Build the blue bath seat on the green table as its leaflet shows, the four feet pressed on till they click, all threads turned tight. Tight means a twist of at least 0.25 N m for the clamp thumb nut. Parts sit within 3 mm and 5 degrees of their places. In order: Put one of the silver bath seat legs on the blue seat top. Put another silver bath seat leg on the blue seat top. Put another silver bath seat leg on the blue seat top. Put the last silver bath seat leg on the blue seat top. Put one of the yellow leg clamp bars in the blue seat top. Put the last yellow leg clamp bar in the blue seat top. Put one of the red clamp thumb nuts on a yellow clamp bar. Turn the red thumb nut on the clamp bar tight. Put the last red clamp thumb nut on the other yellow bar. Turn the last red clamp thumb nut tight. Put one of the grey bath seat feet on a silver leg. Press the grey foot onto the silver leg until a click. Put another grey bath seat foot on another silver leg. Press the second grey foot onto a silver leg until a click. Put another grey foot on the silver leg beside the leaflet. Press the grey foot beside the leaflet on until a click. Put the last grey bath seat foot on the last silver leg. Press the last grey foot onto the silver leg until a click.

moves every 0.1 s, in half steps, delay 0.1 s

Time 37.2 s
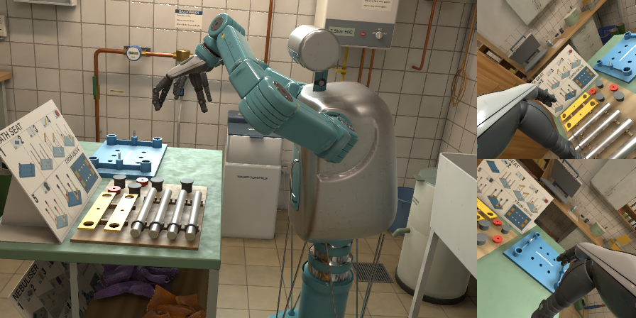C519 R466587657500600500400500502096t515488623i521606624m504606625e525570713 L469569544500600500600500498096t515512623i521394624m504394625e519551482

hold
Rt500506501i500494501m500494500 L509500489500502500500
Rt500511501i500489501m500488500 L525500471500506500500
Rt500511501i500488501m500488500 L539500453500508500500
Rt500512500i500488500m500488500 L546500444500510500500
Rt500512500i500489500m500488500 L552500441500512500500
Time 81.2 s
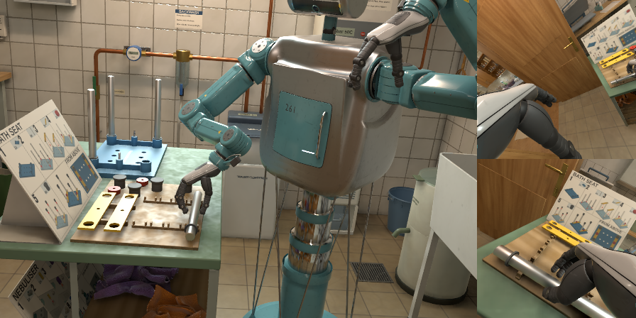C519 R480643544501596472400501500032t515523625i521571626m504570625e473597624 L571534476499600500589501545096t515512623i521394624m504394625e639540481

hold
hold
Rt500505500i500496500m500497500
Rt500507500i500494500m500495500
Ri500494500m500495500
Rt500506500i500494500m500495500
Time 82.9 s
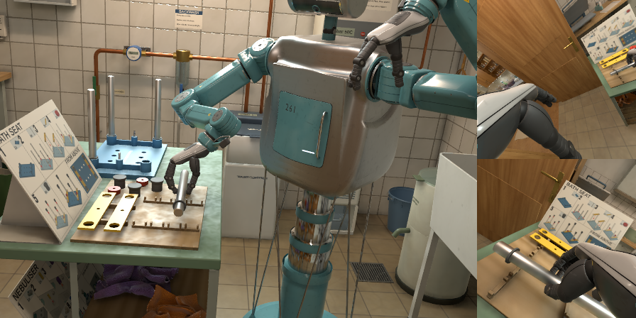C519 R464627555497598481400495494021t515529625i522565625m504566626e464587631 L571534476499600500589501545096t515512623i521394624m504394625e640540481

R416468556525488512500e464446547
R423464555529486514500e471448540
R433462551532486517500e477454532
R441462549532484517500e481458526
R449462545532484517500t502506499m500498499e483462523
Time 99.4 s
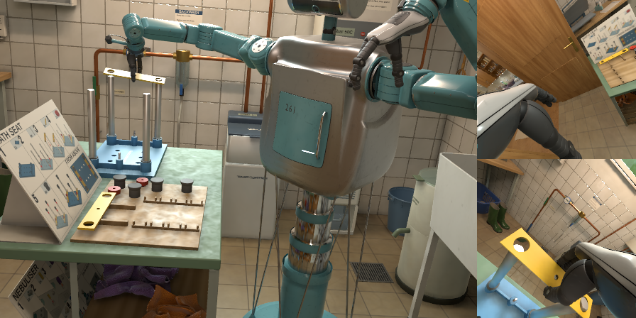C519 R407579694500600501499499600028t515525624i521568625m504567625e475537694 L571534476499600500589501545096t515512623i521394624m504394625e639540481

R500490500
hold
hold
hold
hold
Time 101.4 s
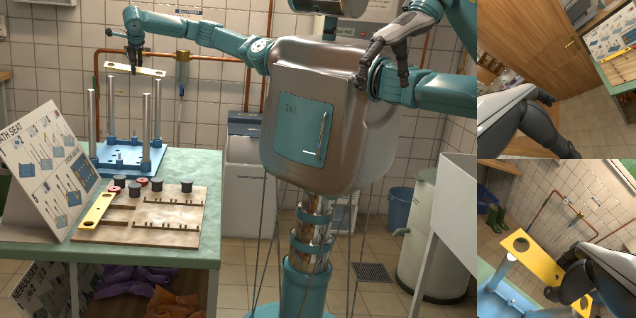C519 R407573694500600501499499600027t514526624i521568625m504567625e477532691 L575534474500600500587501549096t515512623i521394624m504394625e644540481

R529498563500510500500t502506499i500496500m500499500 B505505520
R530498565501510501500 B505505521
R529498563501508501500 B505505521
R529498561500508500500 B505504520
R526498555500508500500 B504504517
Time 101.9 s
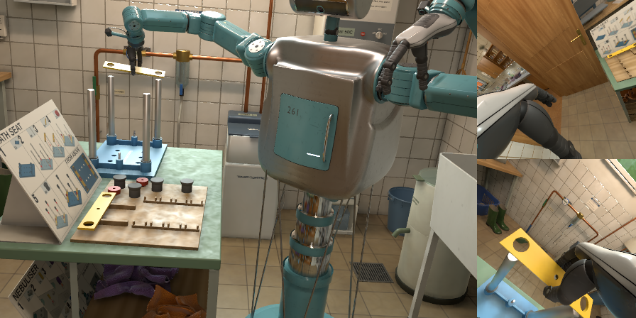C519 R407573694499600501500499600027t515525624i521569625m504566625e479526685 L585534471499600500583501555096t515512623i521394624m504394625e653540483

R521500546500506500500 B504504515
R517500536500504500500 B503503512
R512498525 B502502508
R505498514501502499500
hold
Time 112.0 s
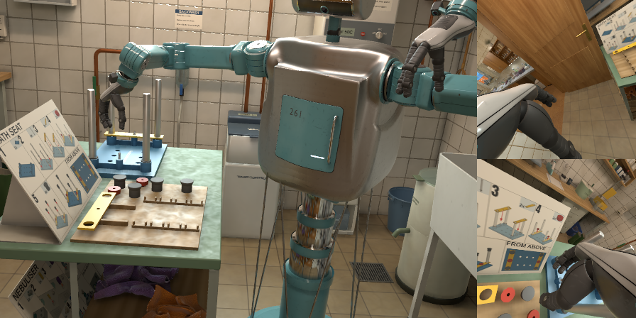C519 R414598586511599491418514556053t515513624i521581626m504581625e450552646 L590534469500600500581501559096t515512623i521394624m504394625e657540484

R517512386504470507500
R516524390504468507500
R511536394504468507500
R505554403502466509500
R501572412502466509500
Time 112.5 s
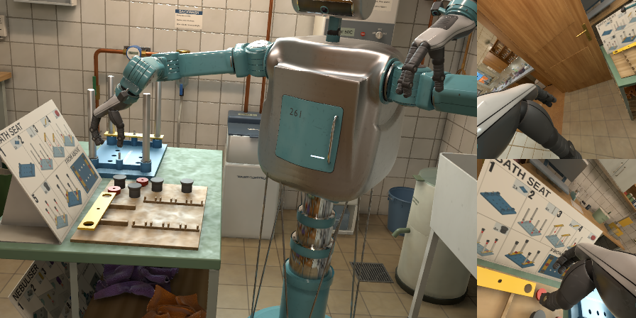C519 R417606557506600498405507530053t515513624i521581626m504581625e447559624 L590534469500600500581501559096t515512623i521394624m504394625e657540484

R494586429501468507500e508530449
R490592444503470506500
R486594461503474506500
R485588475500478506500
R485572487500484506500
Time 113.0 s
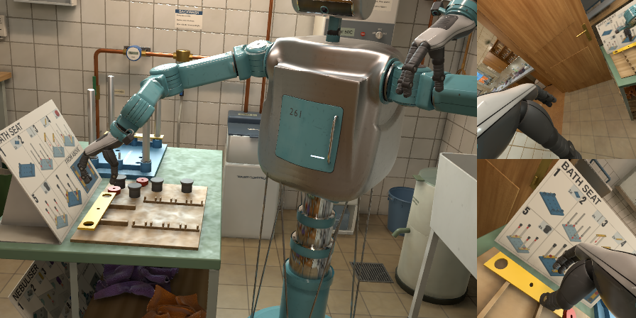C519 R414628543501600502400501505053t515513624i521581626m504581625e450568613 L590534469500600500581501559096t515512623i521394624m504394625e657540484

R489552494500490503500
R493526498
R497508500
hold
hold
hold
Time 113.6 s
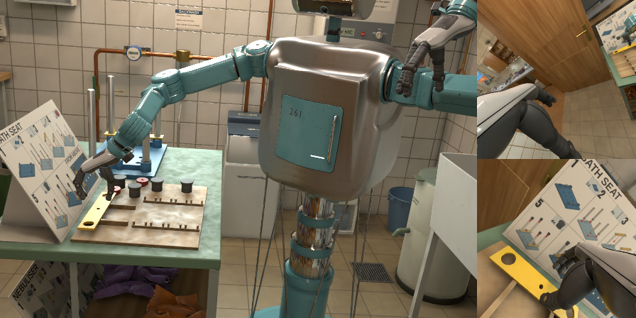C519 R413635543500600502400500501053t515513624i521581626m504581625e451571612 L590534469500600500581501559096t515512623i521394624m504394625e657540484

R507512499497498500500
R511522498496498501500
R510530499
R504532499
R500530500
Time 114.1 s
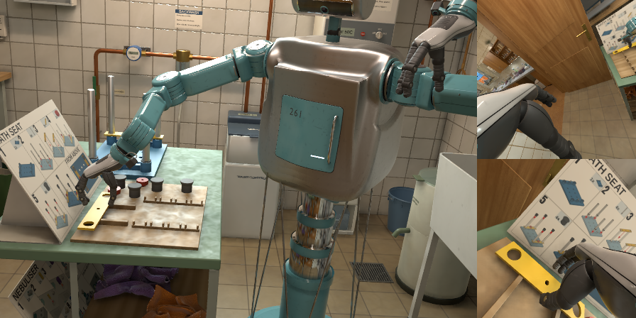C519 R414641542499600500400499500053t515513624i521581626m504581625e452573612 L590534469500600500581501559096t515512623i521394624m504394625e657540484

R499524501e503504497
R499514501e500498497
hold
hold
Rt500503500i500497500m500497500
Rt500505500i500495500m500495500
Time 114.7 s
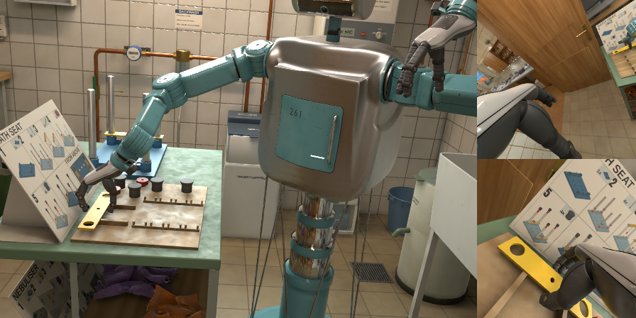C519 R414644542499600500400499500052t515513624i521580626m504580625e452574612 L590534469500600500581501559096t515512623i521394624m504394625e657540484

Ri500495500m500495500
Rt500504500i500494500m500495500
Rt500504500i500494500m500495500
Rt500504500i500494500m500495500
Rt500499500i500499500m500495500
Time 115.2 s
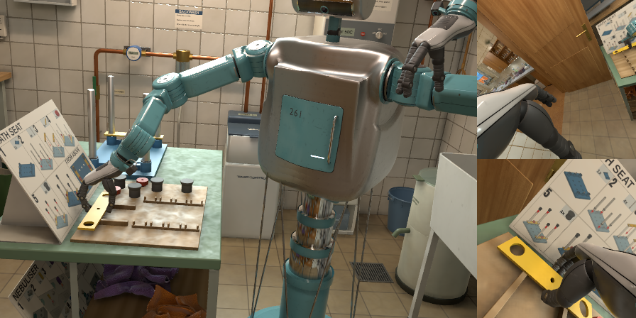C519 R414644542499600500400499500039t515518625i521572626m504573625e452574612 L590534469500600500581501559096t515512623i521394624m504394625e657540484

Rt500503500i500497499m500500499
Rt501508499i500495499
hold
R501498499i500495499m500498500
R501482499t500507499
R500460500500498500500
R496436501500494500500
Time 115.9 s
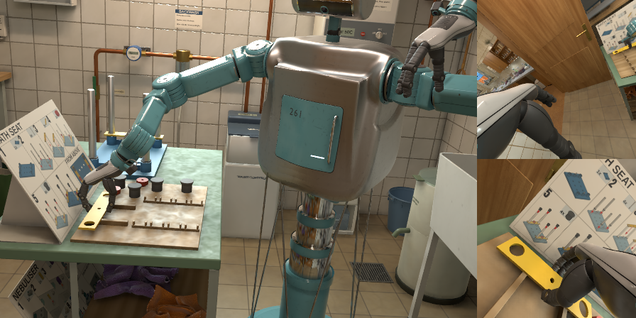C519 R414642542499600500400499500038t515519624i521572626m504573625e451572613 L590534469500600500581501559096t515512623i521394624m504394625e657540484

R493418498500490500500
R487406498500482500500
R482396498500472500500
R480394505500466500500e483444538
R481396515500464500500
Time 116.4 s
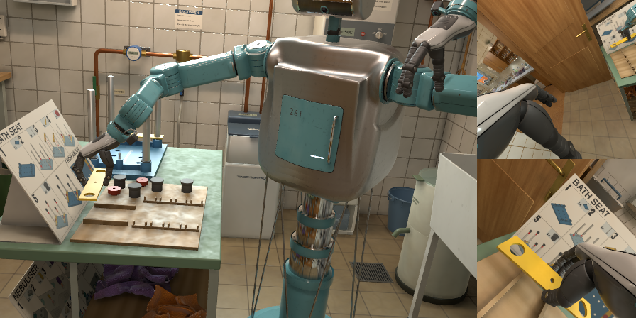C519 R411619542499600499401499483038t515519624i521572626m504573625e447561620 L590534469500600500581501559096t515512623i521394624m504394625e657540484

R483404526501464499500
R486410538501462499500
R489418551499462499500
R492424562499462499500
R493432572500462500500
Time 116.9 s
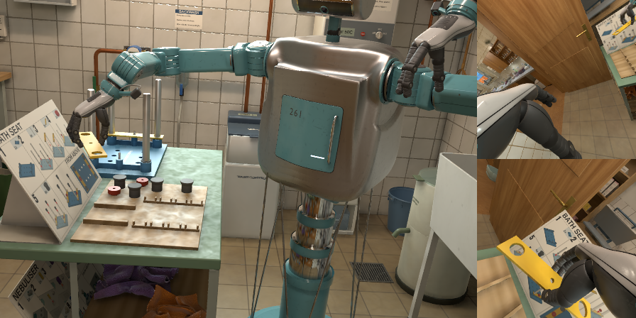C519 R408593553500600499415499448038t515519624i521572626m504573625e447551637 L590534469499600500581501559096t515512623i521394624m504394625e657540484

R495438580500462500500
R496444588501462499500
R499448593501462499500
R500454598501464499500
R501458602500464500500
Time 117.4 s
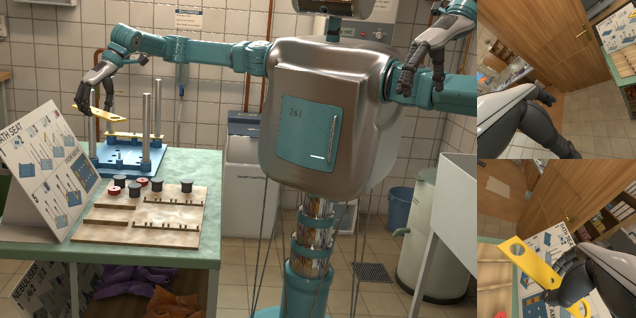C519 R407580574499600500435499424038t515519624i521572626m504573625e455545659 L590534469499600500581501559096t515512623i521394624m504394625e657540484

R501462605500464500500
R503466606501464499500
R504470605501462499500
R503474603501462499500
R501482602501462499500
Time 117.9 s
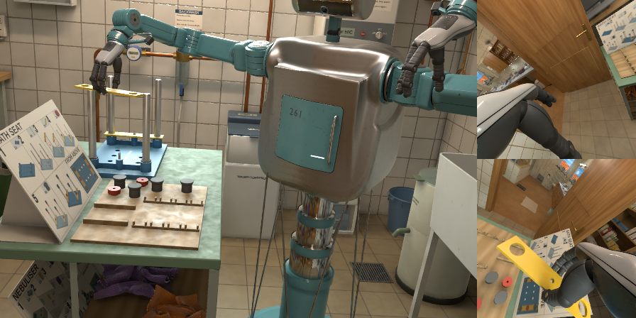C519 R408570601499600499463499407038t515519624i521572626m504573625e466541674 L590534469499600500581501559096t515512623i521394624m504394625e657540484

R502488596501462499500e518502519
R502502585501464499500e511506512
R500514571501468499500
R498526551503474497500
R500532533503480497500
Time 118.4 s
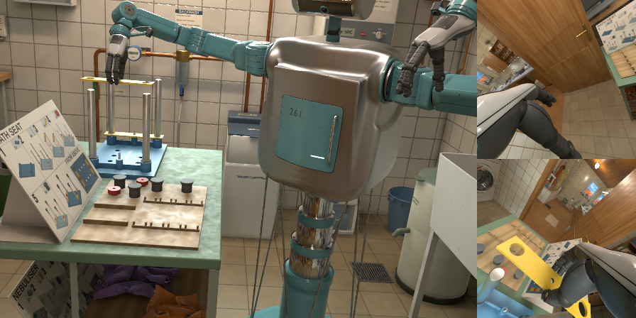C519 R409570623499600499494499400038t515519624i521572626m504573625e469541677 L590534469499600500581501559096t515512623i521394624m504394625e657540484

R501524516501488499500
R500510506
hold
Rt502507499
hold
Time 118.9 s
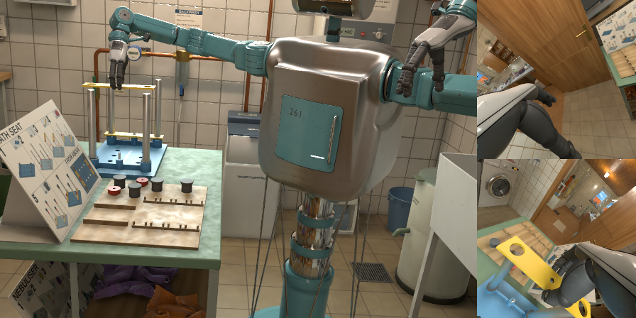C519 R409574626500600499501499400038t515519624i521572626m504573625e469541677 L590534469500600500581501559096t515512623i521394624m504394625e657540484

hold
hold
R500510500500498503500
R497520500500498506500
R497520500
